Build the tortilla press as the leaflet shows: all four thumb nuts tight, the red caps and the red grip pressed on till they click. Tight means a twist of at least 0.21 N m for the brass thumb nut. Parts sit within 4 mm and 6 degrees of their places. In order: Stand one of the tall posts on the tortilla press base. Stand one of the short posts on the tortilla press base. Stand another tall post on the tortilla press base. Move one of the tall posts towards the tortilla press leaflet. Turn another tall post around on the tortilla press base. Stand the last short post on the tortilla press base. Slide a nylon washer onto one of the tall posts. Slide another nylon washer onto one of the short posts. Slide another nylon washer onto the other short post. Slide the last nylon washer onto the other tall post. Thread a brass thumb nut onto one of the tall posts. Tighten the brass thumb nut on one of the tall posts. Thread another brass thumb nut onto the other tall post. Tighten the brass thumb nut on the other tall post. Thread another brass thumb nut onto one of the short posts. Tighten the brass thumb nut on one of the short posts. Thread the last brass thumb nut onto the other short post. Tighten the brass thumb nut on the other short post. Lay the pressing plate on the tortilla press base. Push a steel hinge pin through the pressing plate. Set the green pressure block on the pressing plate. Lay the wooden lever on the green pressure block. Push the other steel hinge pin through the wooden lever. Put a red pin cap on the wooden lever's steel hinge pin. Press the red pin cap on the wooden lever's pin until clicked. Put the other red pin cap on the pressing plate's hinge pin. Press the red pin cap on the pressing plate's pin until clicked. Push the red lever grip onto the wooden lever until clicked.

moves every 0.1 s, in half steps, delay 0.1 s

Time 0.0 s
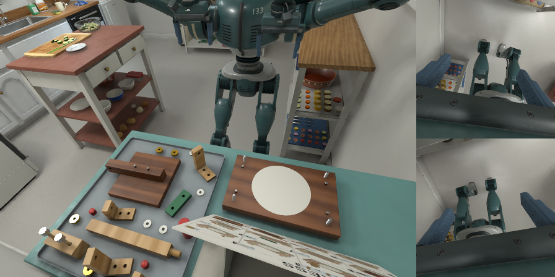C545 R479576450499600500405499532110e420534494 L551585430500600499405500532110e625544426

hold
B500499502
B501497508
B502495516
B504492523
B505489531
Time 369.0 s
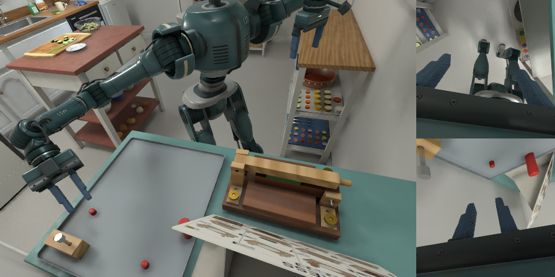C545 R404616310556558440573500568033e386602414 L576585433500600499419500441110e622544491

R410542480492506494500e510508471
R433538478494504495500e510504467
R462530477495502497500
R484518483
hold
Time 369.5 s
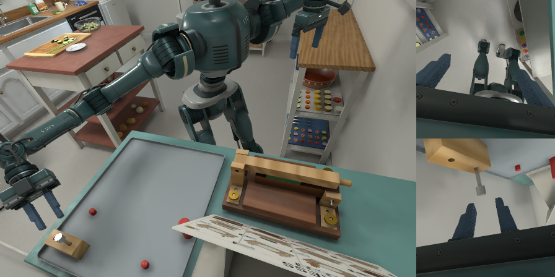C545 R387625304557551436575500566033e389603407 L576585433500600499419500441110e622544491

hold
R508510493
R517518484
R525522477499500502500
R527522473
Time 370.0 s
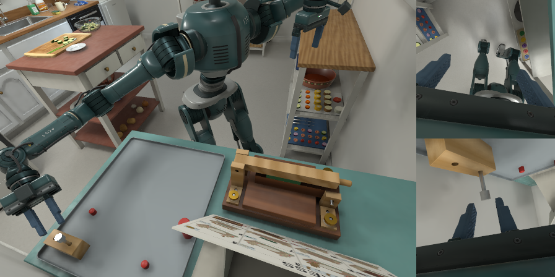C545 R389628302557551435575500566033e390604405 L576585433500600499419500441110e622544491

R520516478
R512510486
R505506494
hold
hold
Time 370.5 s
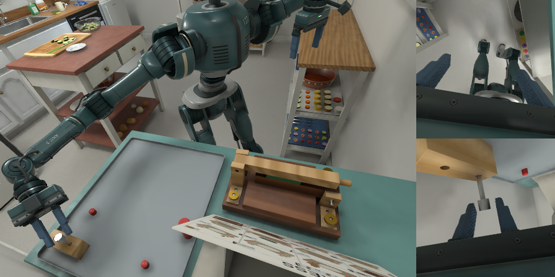C545 R393631298557551435575501566033e391604403 L576585433500600499419500441110e622544491

R500500500500500500467
hold
hold
hold
hold
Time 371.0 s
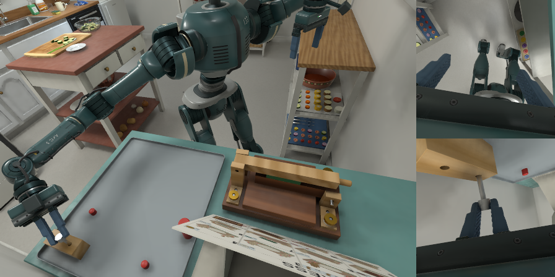C545 R393631298557551435575501566017e391604403 L576585433500600499419500441110e622544491

hold
R500478500
R500456500
R502438501e493484501
R502428501e494482499
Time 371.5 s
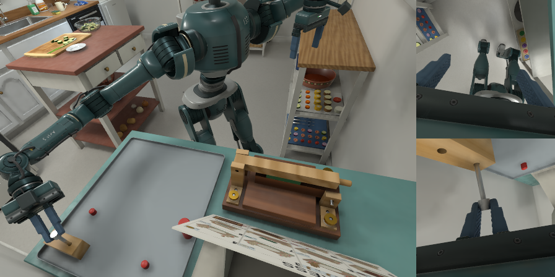C545 R393623298556551435575501566017e389601403 L576585433500600499419500441110e622544491

R500430500e493476496
R505442503e493480496
R522468513505492503500e496490498
R542492527509482509500
R557504537512476512500
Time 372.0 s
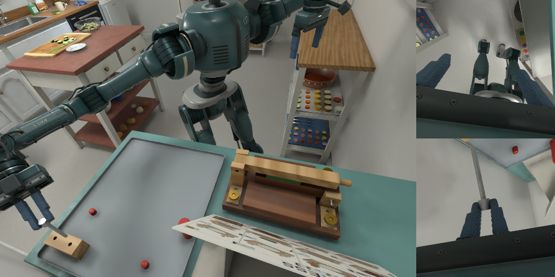C545 R398611301558555441571501571017e388597403 L576585433500600499419500441110e622544491

R566506543514472516500
R569506545514470518500
R571506546514468518500e498492499
R568506547514470518500e499492497
R566504546511470519500e498488495
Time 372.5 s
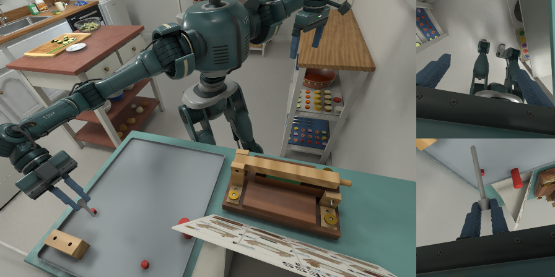C545 R416613313561572465549501587017e386594404 L576585433500600499419500441110e622544491

R566504546510470521500e499486493
R566504546508470520500e500488491
R567504544508470520500e500482487
R565504545507470521500e502482483
R565502545505470521500e503482479
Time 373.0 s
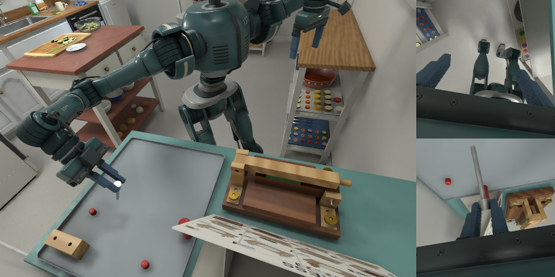C545 R434614326551585487522501597017e386590402 L576585433500600499419500441110e622544491

R563504544504470520500e504480478
R564504543503470521500e505478476
R564502543502470523500e508478470
R562502542500470522500e513476464
R562502542498470521500e517478461
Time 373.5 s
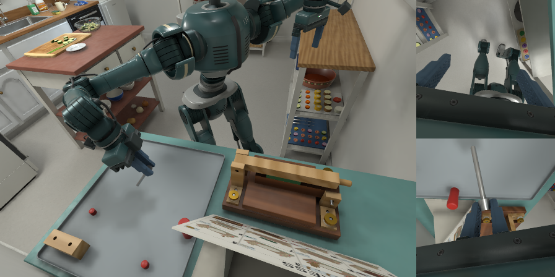C545 R451615338534594501493501600017e389584394 L576585433500600499419500441110e621544491

R562502542498472521500
R560502541497472521500
R561502539497470521500
R561500539495470520500
R561500539492470521500
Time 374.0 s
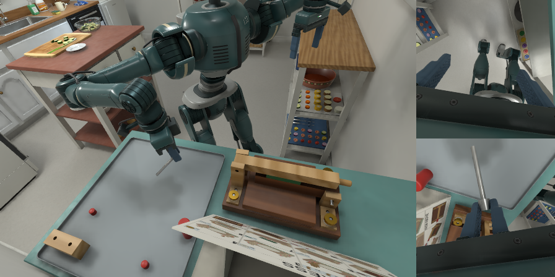C545 R468616349513599504466501594017e396575381 L576585433500600499419500441110e622544491

R561500539492470521500
R562500537490472520500
R563500535489472517500
R563500535489470517500
R563500535488470519500e586448448
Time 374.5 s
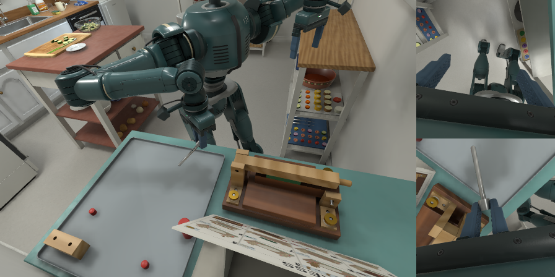C545 R487616360493600493438501579017e414563365 L576585433500600499419500441110e622544491

R563498535485472517500
R563498535486472515500
R564500534486470515500
R565498532484470514500
R566498533483470512500
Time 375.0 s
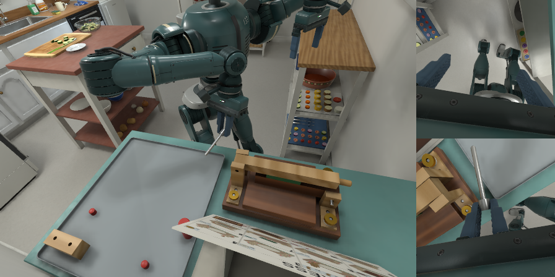C545 R503615369483596477420500561017e443551356 L576585433500600499419500441110e621544491

R566498533481470511500e614468498
R565500532481472511500e615472507
R565506532481472511500e611480515
R559526529483474507500e605496518
R550544520484478505500
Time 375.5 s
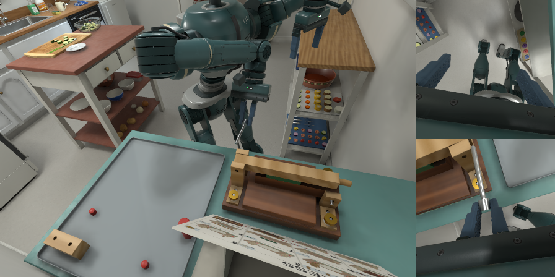C545 R521618378483588456407500537017e474546358 L576585433500600499419500441110e621544491

R525542499492486503500
R501530480
R493516483
R496504494
hold
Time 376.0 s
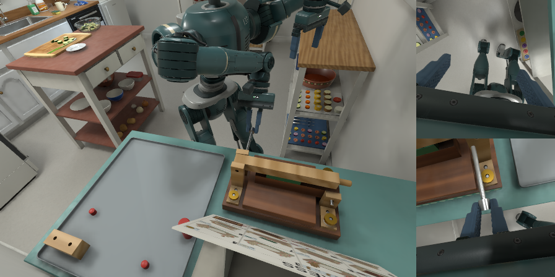C545 R524625376485586452405500531017e478549358 L576585433500600499419500441110e621544491

hold
R498500499
R495500497498502499500
R491498496498504499500
R491496496500506500500
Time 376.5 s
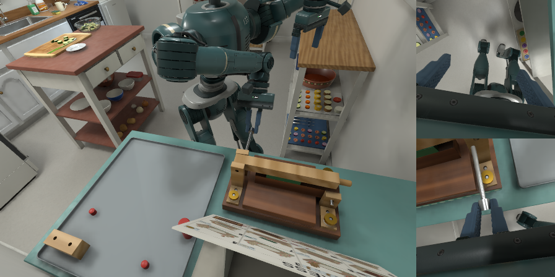C545 R523624375484586451405501533017e478549358 L576585433500600499419500441110e621544491

R492498494
R494498490499502502500
R494500490
R496500489
R496500489
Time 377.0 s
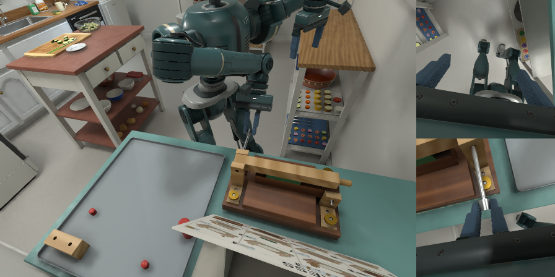C545 R521624373483586452406500534017e475549357 L576585433500600499419500441110e622544491

R496498489
R496498489
R496498489
R496498489
R496498489
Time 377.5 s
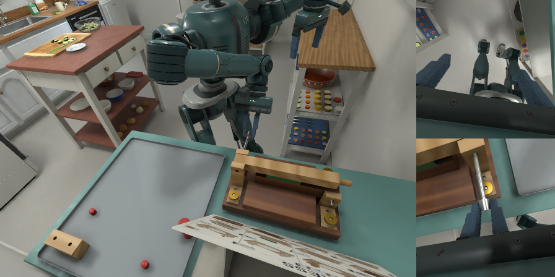C545 R520624370483586452406500535017e472549357 L576585433500600499419500441110e622544491

R496500489
R496500489
R496498489
R496498489
R496498489
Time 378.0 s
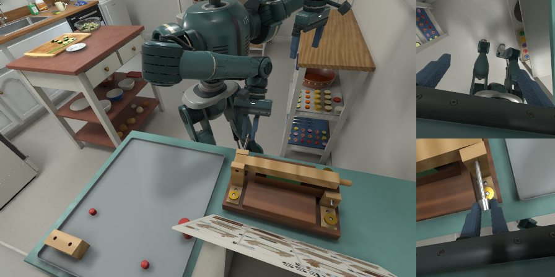C545 R519624367483586452406500535017e470549356 L576585433500600499419500441110e621544491

R496500489
R496500489
R496498489
R496498489
R496498489
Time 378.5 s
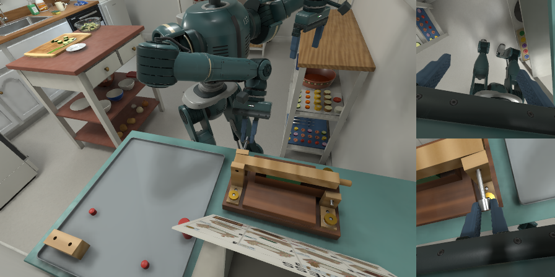C545 R518624364482586452406500535017e467550355 L576585433500600499419500441110e621544491

R496498489
R496498489
R496498489
R495498488
R495498488
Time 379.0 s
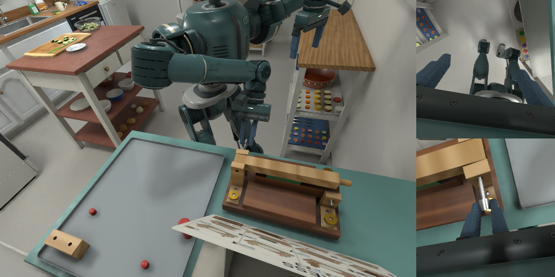C545 R517624361483586452406500535017e464550355 L576585433500600499419500441110e622544491

R496500489
R496500489
R496498489
R496498489
R496498489498500499500
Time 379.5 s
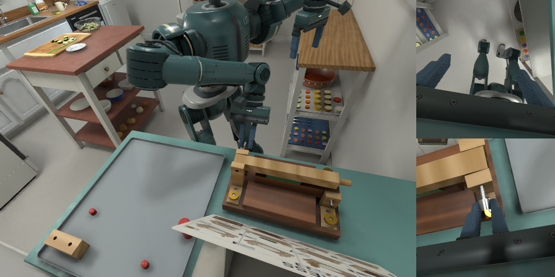C545 R516624358482586452406500535017e462550355 L576585433500600499419500441110e621544491

R496498489
R496498489
R496498489
R496498489
R496498489
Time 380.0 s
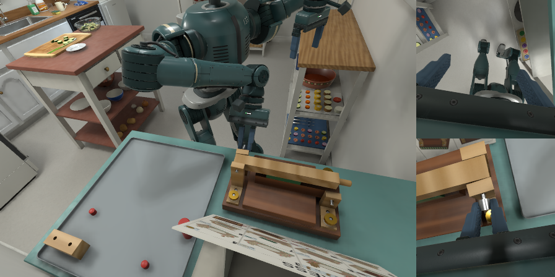C545 R515624355483586452406501535017e459551355 L576585433500600499419500441110e621544491

R496498489
R496498489
hold
R500498500
hold
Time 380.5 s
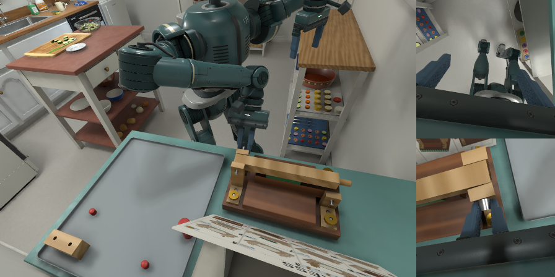C545 R514624354483586452406501535017e458551354 L576585433500600499419500441110e622544491

hold
hold
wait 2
R500500500500500500510
R500500500500500500508
hold
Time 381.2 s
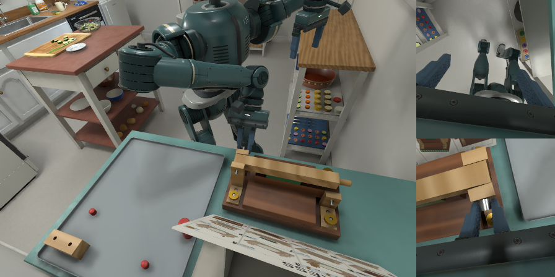C545 R514624354483586452406501535025e458551354 L576585433500600499419500441110e621544491

hold
R504488506
R506468519
R488462516
R453472495496500503500
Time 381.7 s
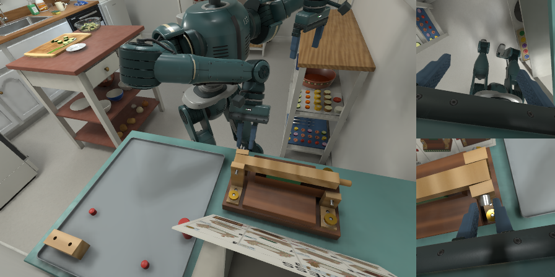C545 R514619357483586452406501535025e457548355 L576585433500600499419500441110e622544491

R423486475494500504500
R409496467494500504500
R406498465495500502503
R407498463494498504500e388526528
R405500462492498503500e389530539
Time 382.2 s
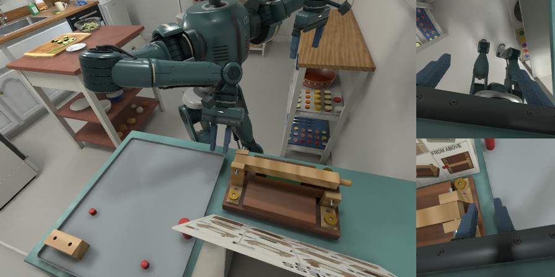C545 R490616348481583447406500534028e430553359 L576585433500600499419500441110e622544491

R405500462492500503500e390546546
R406498465494500504500e390566555
R405500467494500504500e398582566
R406500469492500503500e406588578
R401498474491500505500e418588589
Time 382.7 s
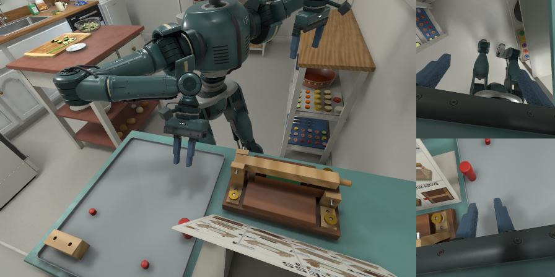C545 R464616338480579442406500533028e400572376 L576585433500600499419500441110e622544491

R400498482491500505500e430582602
R399498488492500503500
R398498494492500503503
R400498500491500505500
R401498502493500505500e479552615
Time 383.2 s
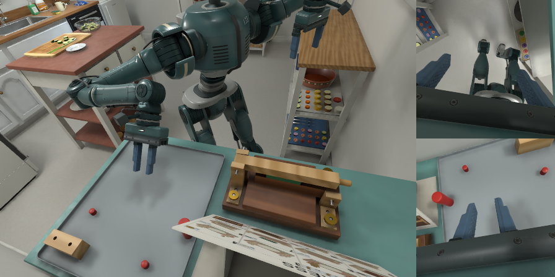C545 R436616335477574436406500533031e385592407 L576585433500600499419500441110e622544491

R399498502494500504500e493550610
R399500502492500503500e501538607
R399500502492500503500e505526598
R401508502492500503500e510520588
R405522502492500503500e509498578
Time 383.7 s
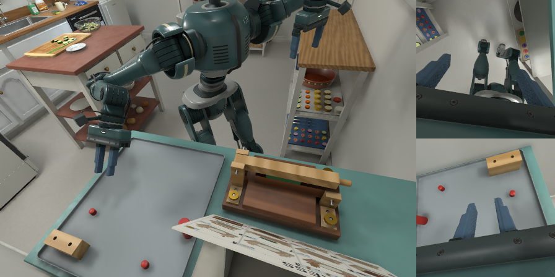C545 R408616336476569432406499533031e385601435 L576585433500600499419500441110e622544491

R423546502494500504500e500468569
R445572502e494452548
R469590500e491452518
R488598496e489464495
R499586493e492484480
